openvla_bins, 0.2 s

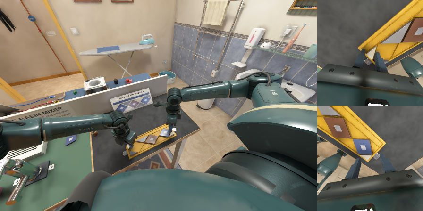R 69 111 597, 1 72 69, 16 -69 71, 57. L -161 208 564, 1 73 68, 91 29 -31, 28. Base. Camera 1405, 0 -72 -69

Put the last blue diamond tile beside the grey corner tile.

128 128 128 128 128 128 131 126 119 120 128 122 122 85 128 128 128
